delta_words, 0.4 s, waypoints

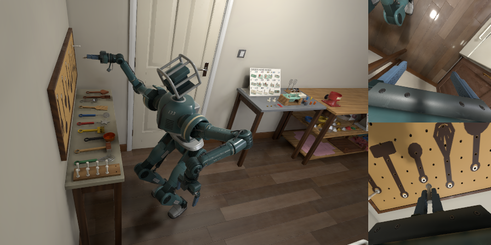R -581 556 1532, -94 -4 -34, 34 0 -94, 11. L 152 903 727, 0 100 0, 65 0 -76, 110. Base. Camera 961, 8 54 84, 99 -15 0

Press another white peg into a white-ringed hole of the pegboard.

R left 49 up 45 away 89 tipnear 4 tipleft 10 close 11 L right 0 B500500501
